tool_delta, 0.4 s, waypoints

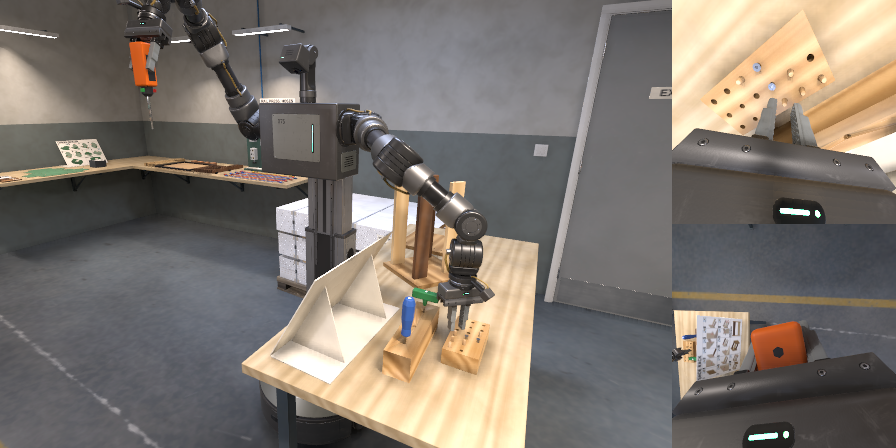R -515 -100 1061, -11 90 -42, -97 0 26, 42. L 330 557 869, 0 100 0, -98 0 -21, 21. Base. Camera 636, 0 30 95, 100 -1 0

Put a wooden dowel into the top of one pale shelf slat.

R500500499500500500490 L500500517500500500500 B500500500
